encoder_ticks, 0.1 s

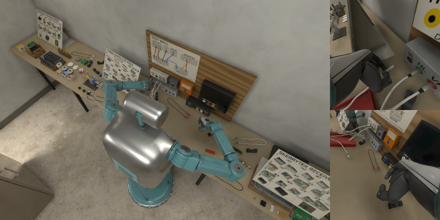R joints 54 67 -64 122 72 -48 24, 412 -197 179, -14 22 -96, 84 54 0, 11, tips 18 29 107, 17 66 108, 7 43 74. L joints 64 52 -87 83 40 -67 146, 550 393 52, 39 -25 -88, -3 -96 26, 0, tips 19 -36 106, 19 -56 108, 6 -46 62. Torso joints 366. Base. Camera -267 -345 1418, 45 30 -84, 56 -83 1
2668,2815,1320,3436,2864,1500,2320,11,18,29,107,17,66,108,7,43,74,2779,2639,1062,2995,2503,1285,3712,0,19,-36,106,19,-56,108,6,-46,62,366,0,0,2048

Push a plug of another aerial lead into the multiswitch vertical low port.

2667,2815,1320,3436,2865,1501,2320,11,17,29,106,17,65,108,7,44,73,2780,2609,1067,2954,2506,1277,3718,0,21,-53,95,22,-39,96,6,-45,62,366,0,0,2048
